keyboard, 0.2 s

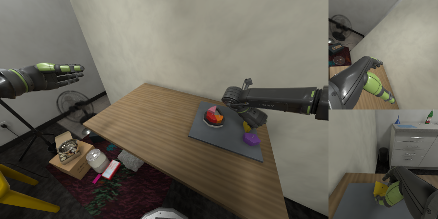R 433 392 390, 39 82 42, 72 0 -69, 33, tips 15 14 124, 15 80 126, 7 44 74, -10 40 66, -22 39 59. L -301 128 389, 78 9 62, 62 -23 -75, 96, tips 15 12 123, 21 -106 124, 4 -106 125, -13 -107 122, -28 -104 102. Base. Camera 456, -1 63 77, 100 1 0

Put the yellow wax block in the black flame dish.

R> d1 f10 w1 x4 thumb 0 5 1 index 0 -5 0
